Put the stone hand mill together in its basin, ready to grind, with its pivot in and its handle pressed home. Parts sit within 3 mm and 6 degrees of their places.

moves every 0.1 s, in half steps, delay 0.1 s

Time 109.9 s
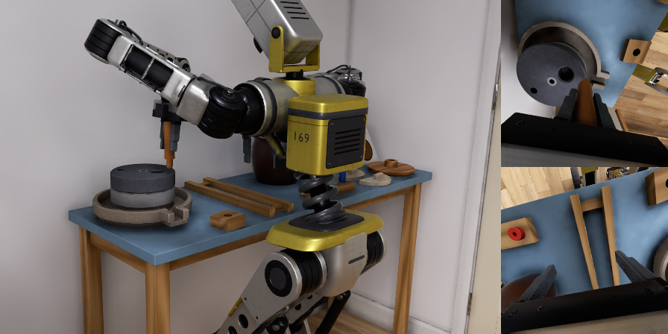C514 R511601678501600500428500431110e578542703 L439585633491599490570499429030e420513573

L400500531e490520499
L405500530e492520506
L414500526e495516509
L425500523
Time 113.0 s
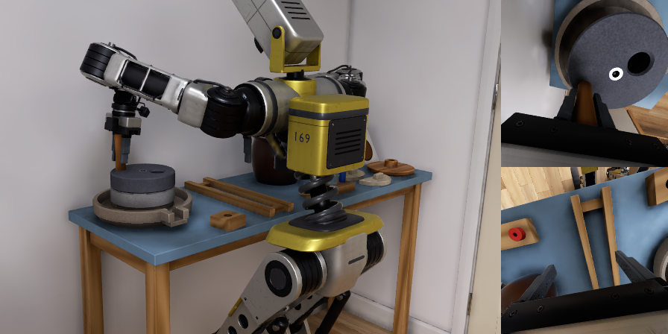C514 R511601678500600500428500431110e578542703 L409596641490599491570500429030e416525577

L502528494
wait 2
L502526494
L502524494
L501518496
L501510498498500499500
L500504500500500500500
L500496500
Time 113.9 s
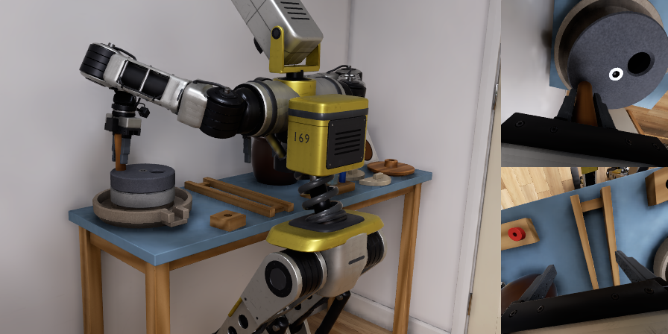C514 R511601678500600500428500431110e578542703 L409596641491599491570500429030e416525577

L499494502502500501500
hold
L499492502
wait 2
L499492502501500502526
hold
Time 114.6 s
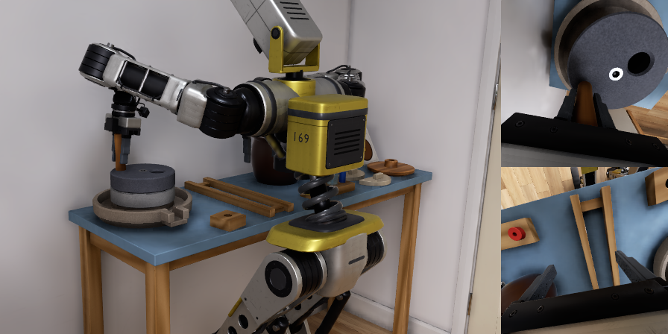C514 R511600678501600500428500431110e578542703 L409596641491599491570500429030e416524576

L502496501
hold
L501500498
L501490498
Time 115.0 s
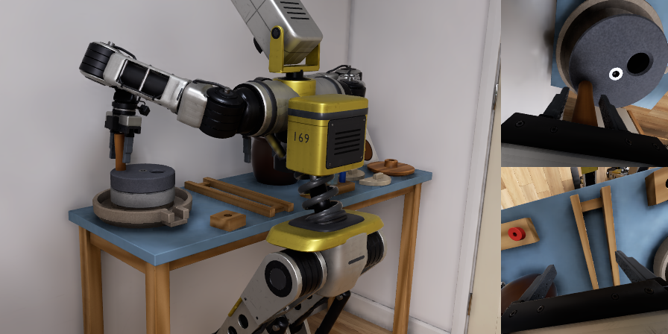C514 R511601678501600500428500431110e578542703 L409595642490599491570501429056e416524576

L500466500e507480498
L500434500e512466495
L501408496
L503392488
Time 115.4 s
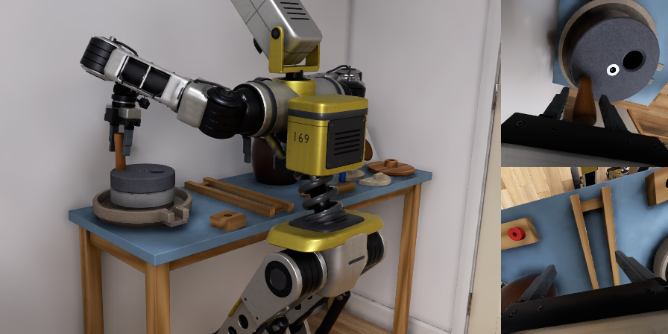C514 R511601678501600500428500431110e578542703 L409585642490599491570501429056e418518575

L510394465498500499527
L516406436
L520428414500500500540
L520452404500500500527e499482406
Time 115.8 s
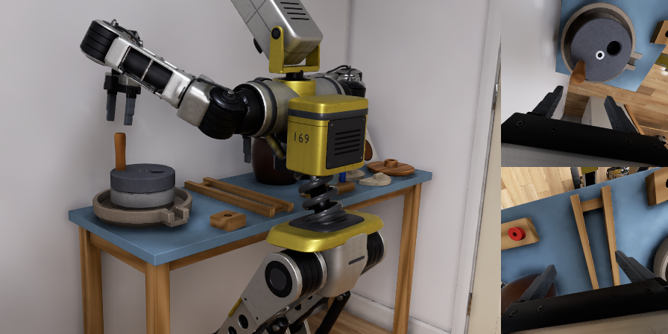C514 R511601678500600500428500431110e578542703 L412563632490599491570501429098e419510562

L520476412e501494415
L517492430
L511500453
L505500474
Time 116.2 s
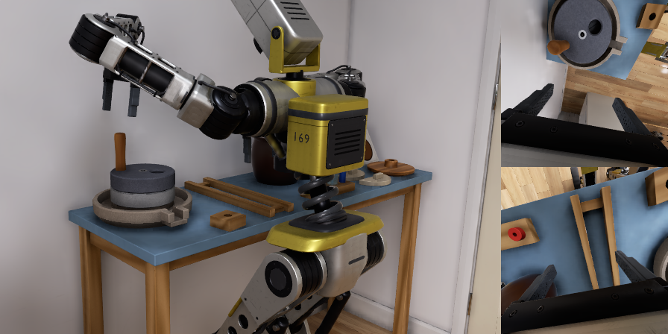C514 R511601678501600500428500431110e578542703 L416558615489599492570502429110e419510547

hold
L501500498
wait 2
L500502500
hold
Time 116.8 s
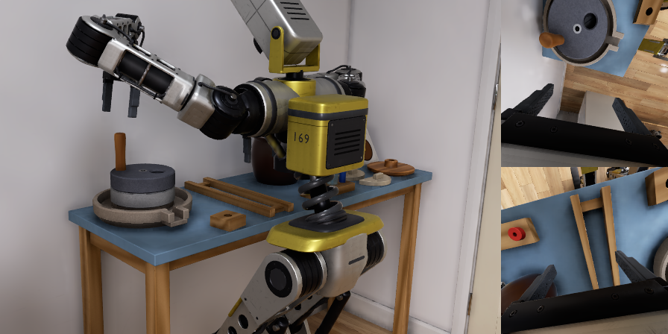C514 R511601678501600500428500431110e578542703 L416558612490599491570501429110e419511546

hold
hold
hold
hold
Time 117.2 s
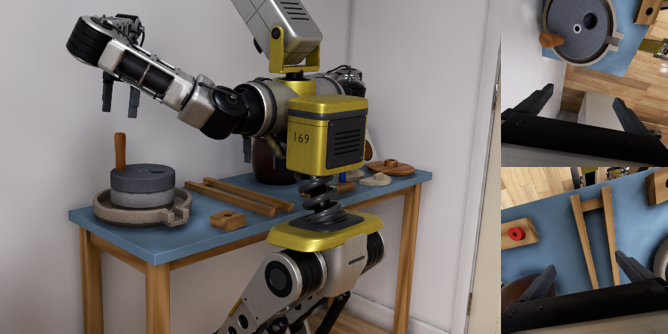C514 R511601678501600500428500431110e578542703 L416558612490599491570501429110e419511546

hold
hold
hold
hold
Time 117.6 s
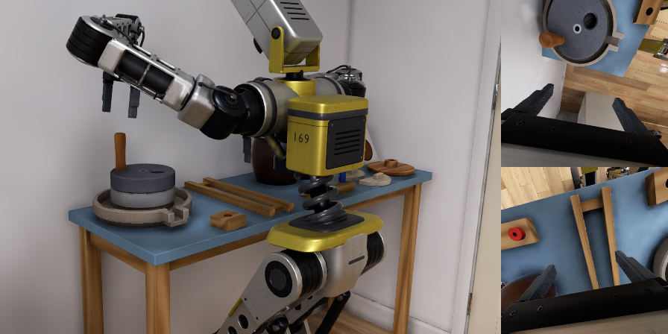C514 R511601678501600500428500431110e578542703 L416558612490599491570501429110e419511546

done
